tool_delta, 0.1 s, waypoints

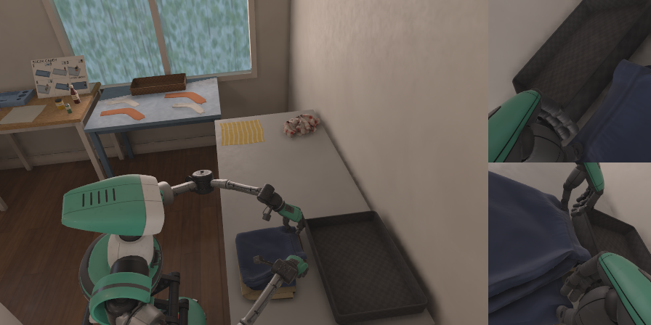R 105 1101 691, 1 100 2, 47 -2 88, 13, tips 15 33 125, 21 61 125, 4 60 125, -13 61 121, -28 63 109. L 143 1104 908, 8 100 -1, -97 8 23, 12, tips 15 -33 125, 21 -60 125, 4 -60 125, -12 -61 122, -28 -63 109. Base. Camera 1173, -4 62 78, 100 6 0

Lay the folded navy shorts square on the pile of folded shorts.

R501500507500500500499t500500500m500501500r500500500l500501500 L501502506500500500501t500500500i500500500m500500500r500500500l500500500 B501500500
